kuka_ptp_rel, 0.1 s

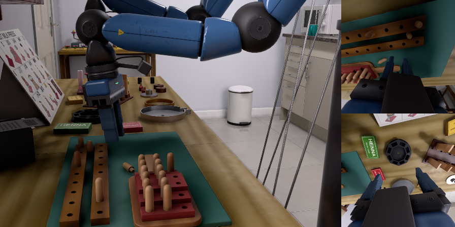R joints 5 27 87 0 -114 -5, 582 -261 166, 0 0 -100, 0 -100 0, 94. L joints -14 26 70 -1 -104 -8, 549 101 68, -13 5 -99, -37 -93 0, 25. Torso joints 716. Base. Camera 569 869 316, -18 -95 -26, -98 18 0

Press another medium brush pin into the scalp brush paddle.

L: PTP_REL {A1 0.10, A2 0.96, A3 -1.99, A4 -0.80, A5 -0.83, A6 -3.49}
